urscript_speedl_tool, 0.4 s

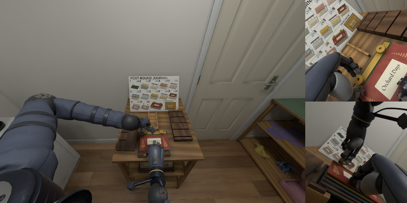R -3 555 283, -2 69 72, -2 -72 69, 0, tips 12 49 121, 21 50 125, 3 53 127, -13 46 121, -28 49 109. L -45 541 375, 0 100 -1, -39 0 -92, 29, tips 15 -25 124, 24 -69 125, 6 -69 125, -10 -40 66, -21 -39 59. Base. Camera 632, 0 63 78, 100 0 0

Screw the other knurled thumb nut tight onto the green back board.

speedl(in_tool([0.000, 0.000, 0.000, 0.00, 0.00, 0.00]), a=5) # right
rq_move(255) # right
set_thumb([0.000, 0.000, 0.000]) # right
set_index([0.000, 0.000, 0.000]) # right
set_middle([0.000, 0.000, 0.000]) # right
set_ring([0.000, 0.000, 0.000]) # right
set_little([0.000, 0.000, 0.000]) # right
speedl(in_tool([0.000, -0.004, 0.001, 0.01, 0.00, -2.18]), a=5) # left
rq_move(176) # left
set_thumb([0.000, 0.000, 0.000]) # left
set_index([0.000, 0.000, 0.000]) # left
set_middle([0.000, 0.000, 0.000]) # left
set_ring([0.000, 0.000, 0.000]) # left
set_little([0.000, 0.000, 0.000]) # left
set_base([0.000, 0.000, 0.000])
